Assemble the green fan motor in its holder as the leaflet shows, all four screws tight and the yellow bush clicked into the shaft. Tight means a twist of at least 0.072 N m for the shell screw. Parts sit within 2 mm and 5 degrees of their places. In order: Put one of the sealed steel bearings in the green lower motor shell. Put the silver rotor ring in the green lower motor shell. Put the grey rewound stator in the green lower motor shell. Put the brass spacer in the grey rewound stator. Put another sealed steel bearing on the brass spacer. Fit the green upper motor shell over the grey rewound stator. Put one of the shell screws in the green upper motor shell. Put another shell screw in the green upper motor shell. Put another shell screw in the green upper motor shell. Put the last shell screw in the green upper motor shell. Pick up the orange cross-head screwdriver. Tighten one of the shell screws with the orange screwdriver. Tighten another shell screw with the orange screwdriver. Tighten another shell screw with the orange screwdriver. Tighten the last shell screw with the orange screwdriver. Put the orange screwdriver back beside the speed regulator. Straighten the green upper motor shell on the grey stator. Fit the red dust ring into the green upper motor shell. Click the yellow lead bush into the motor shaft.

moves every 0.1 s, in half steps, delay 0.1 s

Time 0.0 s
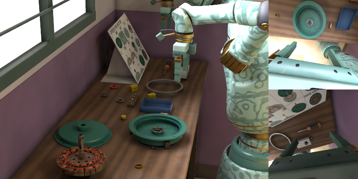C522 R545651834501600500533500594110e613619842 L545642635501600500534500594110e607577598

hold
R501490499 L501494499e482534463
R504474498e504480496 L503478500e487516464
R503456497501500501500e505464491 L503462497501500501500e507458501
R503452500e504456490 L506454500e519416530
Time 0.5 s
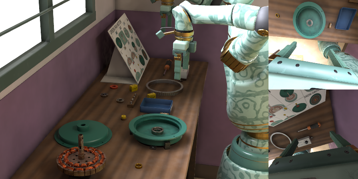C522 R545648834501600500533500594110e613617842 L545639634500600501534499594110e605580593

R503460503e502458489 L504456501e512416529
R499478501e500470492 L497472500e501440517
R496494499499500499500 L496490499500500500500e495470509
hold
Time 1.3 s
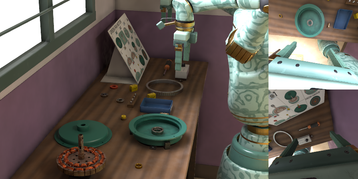C522 R545641834501600500533500594110e613609839 L545631635500600501534499594110e607564599

L499500499
L496502496503498500500e495512490
L490504494507494501500e493524478
R501498499 L484508488511492502500e490536467
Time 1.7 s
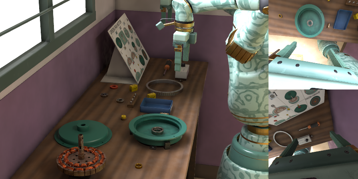C522 R545641834501600500533500594110e613609839 L545632634500600502533498595110e607565598

L479512487516490501500e486548458
L475520486517490499500e479560454
L468526488518488500500e470572452
L463534494520488499500e463582451
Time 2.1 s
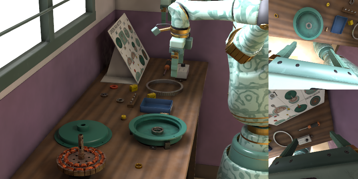C522 R545641834501600500533500594110e613609839 L540635631499599514526487596110e604574590

L460542499520488496500e452590457
L455550508519490493500e440600465
L450556520518492492500e428604476
L445560534516494491500e419602489
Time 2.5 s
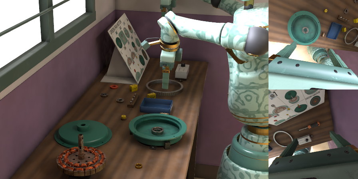C522 R545641834501600500533500594110e613609839 L530644632501596529517472594110e594593580

L446562548512498489500e410598505
L444562566508502488500e398592522
L445556580502504491500e395584540
L449550591497506492500e393568554
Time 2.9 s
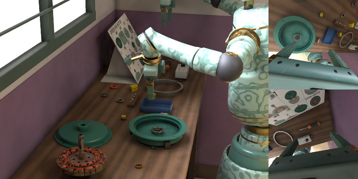C522 R545641834501600500533500594110e613609839 L518657643509593537513462592110e575614581

L452542599494508495500e394550569
L455532605487512499500e400536580
L461526604485512502500e407524586
L466516604483512507500e416508591
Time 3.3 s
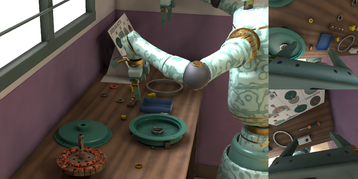C522 R545641834501600500533500594110e613609839 L508666663516594530518467593110e552626594

L472508595481510510500e429496589
L477500589478510513500e439488590
L481496579480510514500e451484585
L483492570483508517500e462482576
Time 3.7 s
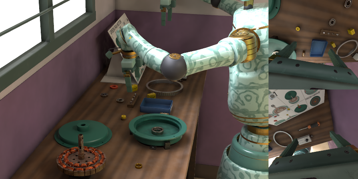C522 R545641834501600500533500594110e613609839 L502668683512598514527483595110e536626613

L486490557485506516500e471480565
L490490545488504513500e479482554
L492490536491504510500
L496492523493502507500
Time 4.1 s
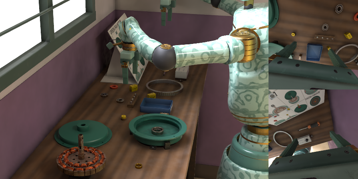C522 R545641834501600500533500594110e613609839 L498667694503600503532496595110e529622628

L499496510496502504500
L500498503
hold
hold
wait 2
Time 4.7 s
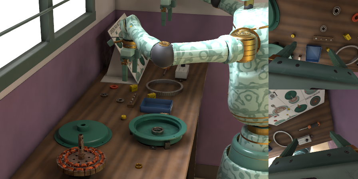C522 R545641834501600500533500594110e613609839 L498666697501600501534499594110e528621632

L501498499
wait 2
L491522519500488500478
L480548538500476500460
L472570553499466501460
L469576556500462503483
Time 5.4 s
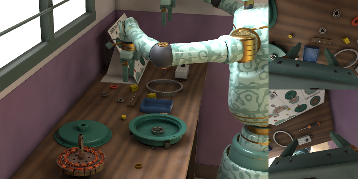C522 R545641834501600500533500594110e613609839 L496671700501600500526499597070e527623636

L476572548500474503500
L484556534
L491532516
hold
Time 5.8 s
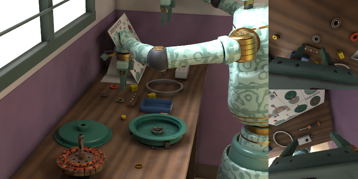C522 R545641834501600500533500594110e613609839 L490685710501600500508500600053e525630648

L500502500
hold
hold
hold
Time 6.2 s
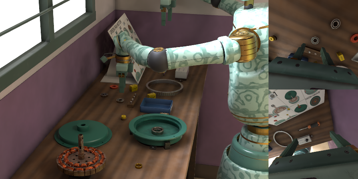C522 R545641834501600500533500594110e613609839 L490687711500600500508500600053e526631648

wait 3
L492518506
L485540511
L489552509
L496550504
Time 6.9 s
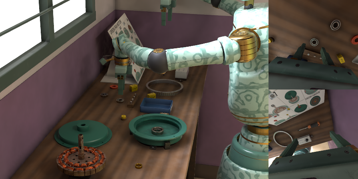C522 R545641834501600500533500594110e613609839 L488691712500600500508500600053e526634651

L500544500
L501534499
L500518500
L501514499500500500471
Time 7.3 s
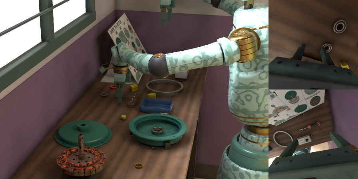C522 R545641834501600500533500594110e613609839 L487700712500600500508500600053e527638652

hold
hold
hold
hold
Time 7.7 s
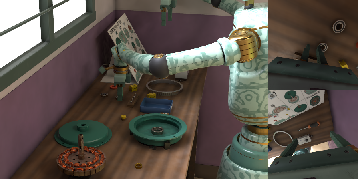C522 R545641834501600500533500594110e613609839 L487700713500600502508498600024e527639652

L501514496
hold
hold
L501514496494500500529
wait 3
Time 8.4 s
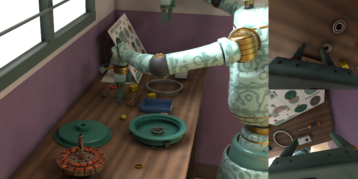C522 R545641834501600500533500594110e613609839 L487700713500600501508499600053e527639652

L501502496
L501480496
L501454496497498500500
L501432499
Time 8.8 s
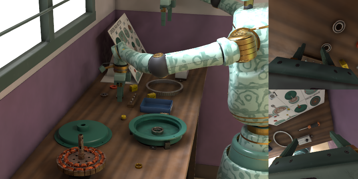C522 R544641834501600500533500594110e613609839 L487697713500600500508500600053e527638652

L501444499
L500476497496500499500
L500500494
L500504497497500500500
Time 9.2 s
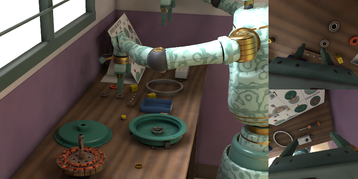C522 R545641834501600500533500594110e613609839 L487689712500600499507501600053e526632651

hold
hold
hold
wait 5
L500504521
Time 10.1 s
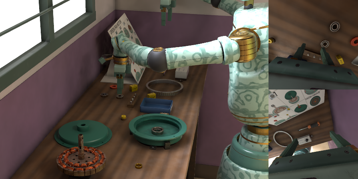C522 R545641834501600500533500594110e613609839 L487689712500600498507502600053e526632652

L498510544
L498516560503502500500
L498522557
L499532534
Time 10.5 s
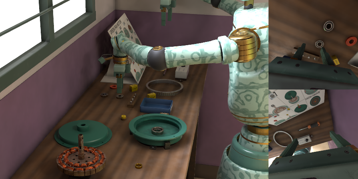C522 R545641834501600500533500594110e613609839 L487692720500600499508501600053e526633660

L499540513
L501538501
L500530500
L501518499
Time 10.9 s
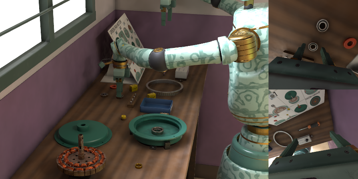C522 R545641834501600500533500594110e613609839 L486699724500600499508501600053e528637666

hold
hold
L500500500
L500500500500500500471
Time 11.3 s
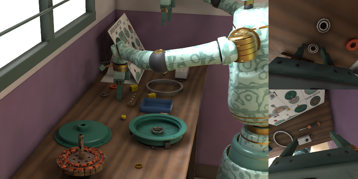C522 R545641834501600500533500594110e613609839 L486702724500600499508501600053e528639666

hold
hold
hold
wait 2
L501468499
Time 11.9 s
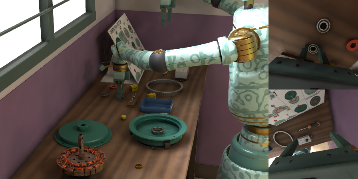C522 R545641834501600500533500594110e613609839 L486702724500600499508501600033e528639666

L504436493
L515412462500494500500
L530410427500484500500
L541426394497462500500
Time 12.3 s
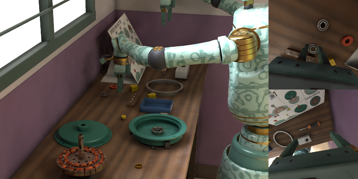C522 R545641834501600500533500594110e613609839 L487691722499600500506500600033e526634661

L547452378494444500500
L549476372494438500500
L552490369496442502500
L553496368496446502500
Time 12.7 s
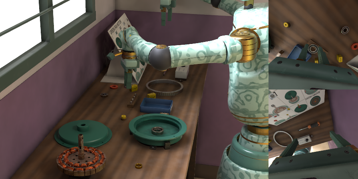C522 R545641834501600500533500594110e613609839 L497680698498600497473503596033e527625634

L553498365496446502500
L553498365495446503500
L555500366496446504500
L553502368496444504500
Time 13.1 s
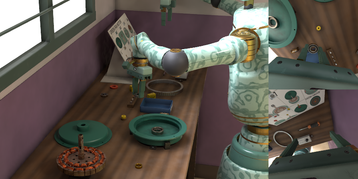C522 R545641834501600500533500594110e613609839 L508679671497600493438504578033e539621609

L553504368495442506500
L551510374495442506500
L547516384496446507500
L537526410497466503500
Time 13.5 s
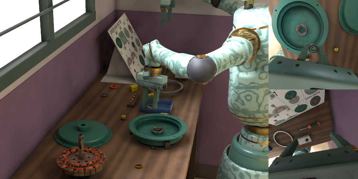C522 R545641834501600500533500594110e613609839 L519680644496599489412502547033e559620589

L524530443497488500500
L511520472
L504508490
hold
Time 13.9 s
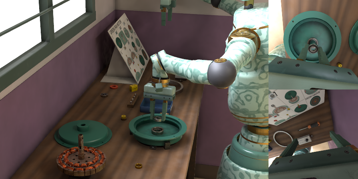C522 R545641834501600500533500594110e613609839 L525685631497599487406501533033e571620582

hold
hold
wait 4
L501518496
L501536493499500501500
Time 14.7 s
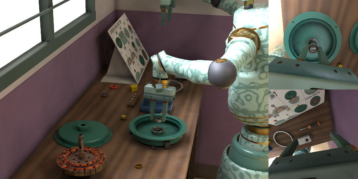C522 R545641834501600500533500594110e613609839 L525685631497599487406501533033e571620582

L501538493
L500528497
L501514501
L503506505
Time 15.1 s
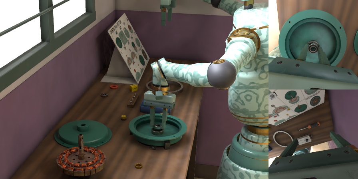C522 R545641834501600500533500594110e613609839 L525693630496599486406501533033e570621582

hold
L503500503501500499500
L501502501507500495500
L503504500514500494500
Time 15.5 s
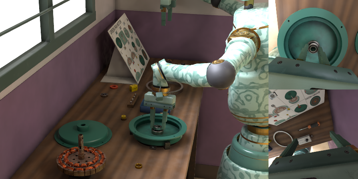C522 R545641834501600500533500594110e613609839 L525693630496599486406501533033e570621583

L501506499518500495500
L501504499518500495500
L501504499
hold
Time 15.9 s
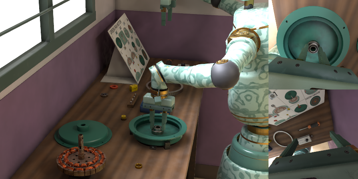C522 R545641834501600500533500594110e613609839 L525694630500600497406501534033e573621581

hold
R502506486500468500496 L501500499501500499513
R505514473500434500492
R505518467501420501500
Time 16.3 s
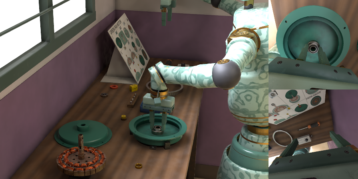C522 R545641833501600500525500597107e613609839 L525694630500600499406501534038e574621581

R505518467500418500496
R506518466500418500500
R506518466499420501497
R507518468499422501500
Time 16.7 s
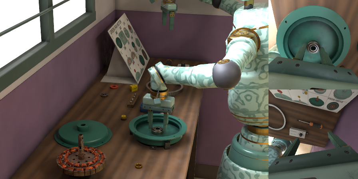C522 R546646826501600500465500594098e614609840 L525694630501600499406501534046e574621581

R507518468500420500496
R505516467500420500500
R506516466500420500496
R505518467500420500500
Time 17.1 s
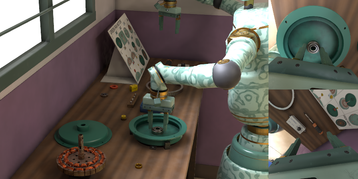C522 R547649819500600500419500559091e615610840 L525694630501600499406501533046e574621581

R505518467500420500496
R505516467500420500500
R508516467499420499496
R507518468499420501500
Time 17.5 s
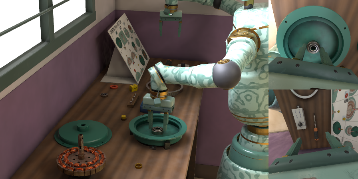C522 R548653812500600500400500504083e614610840 L525694630501600499406501533046e574621581

R505518467499420501497
R505518467500420500500
R505516467500420500496
R507516468500420500500
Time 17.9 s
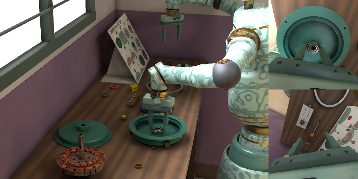C522 R550657805501600500415500447076e613610839 L525694630501600499406501533046e574621581

R507518468500420500496 L501496501
R505518467500420500500 L503476500
R506518466500420500496 L502456504
R507516468499420501500 L500450530
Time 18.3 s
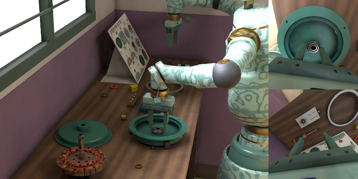C522 R551662798501600500460501408068e611610838 L525692630501600499406501533046e574620581

R507518468499418501496 L501454562500504500500
R505518470499420499500 L499468579499530499500
R504516469500420500496 L499480588499560499497
R504516471500422500500 L501488598500574500500
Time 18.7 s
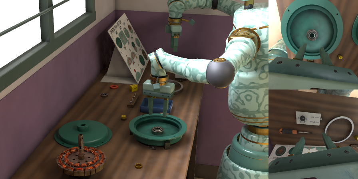C522 R552665792501600500518500402060e608610837 L525683641501600499409501542046e568621584

R507516471500420500497 L504490613501576499500e413498562
R505516473500420500500 L503492623501574499500
R504516474500418500496 L500494629500574500500
R504514474500420500500 L502498630500572500500
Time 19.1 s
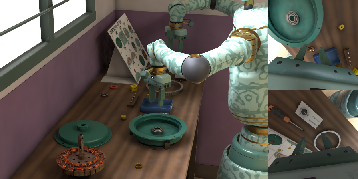C522 R553669786501600501570500428053e605609835 L525681664501600499444501583043e549621597

R506514476500420500496 L502496630501570499496
R504512477499420501500 L502496630503570500500
R504512477499418501496 L502496633503572500500
R503512479500420500500 L503496632500572500500
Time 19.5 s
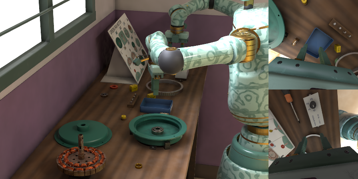C522 R554672781500600501598500480045e602608834 L525681691501600499493501600039e532622620

R503512479500420500496 L502496630500574500500
R503512481500420500500 L501498619501574501500
R504512480500424500500 L502500609503572500497e496530604
R507516474500440500500 L501502598503566500500e503532593
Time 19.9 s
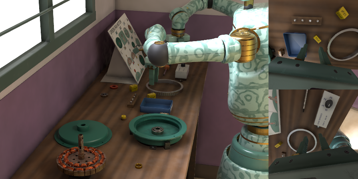C522 R555675776500600501592500538037e600607832 L525680718500600498546501589039e525624647

R507522468500462500500 L502508585501554501500e509528583
R505532464500482500500 L501514568501530501500e511522566
R505534467500494500500 L500516548501510501500
R504524477 L497512527
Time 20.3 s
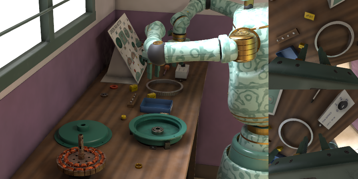C522 R556680770500600501576500565037e595608829 L525681736500600499576500565036e526630665

R502508491 L498506509
hold
hold
L500498500
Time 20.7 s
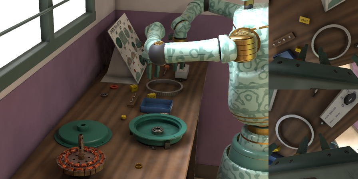C522 R557683767500600501576500565037e593610827 L524683740500600500576500565036e527631668

hold
hold
hold
R501500499
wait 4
R500526497 L501524499
R498552496 L500550497
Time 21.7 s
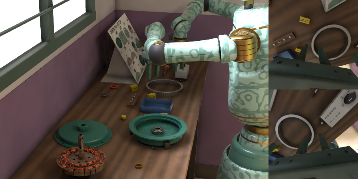C522 R557683767500600500576500565037e593610827 L524683740500600500576500565036e527631668

R498566496 L500562497
R500562497 L500556497
R500548497 L503544497
R500534500 L501532499
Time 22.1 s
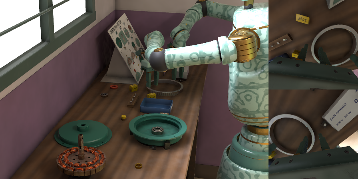C522 R556696766500600500576499565037e591618826 L524695739500600500576500565036e528638668

R500518500 L501518499
hold
R501500499 L501500499
hold
